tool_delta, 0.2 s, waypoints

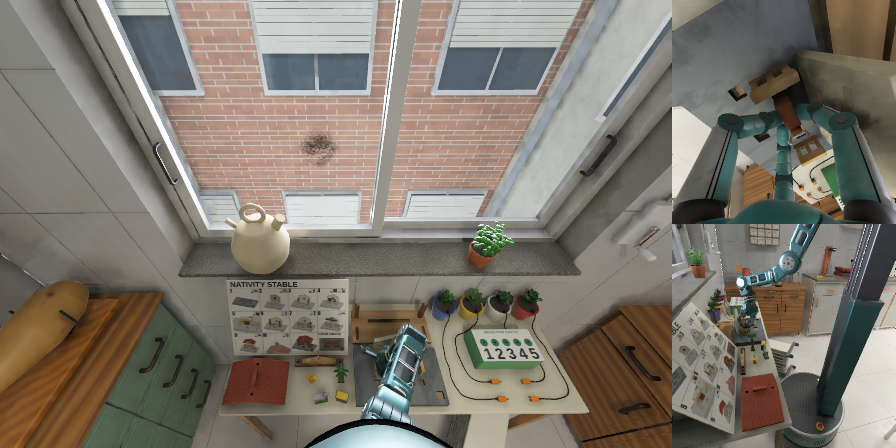R 183 934 293, 16 97 20, 80 -25 55, 14, tips 0 -10 148, 20 11 153, -11 7 150. Base. Head 25 43. Camera 999, 0 68 73, 100 0 0

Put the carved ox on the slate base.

R500497507500500500501t501502499i460483470m533492475
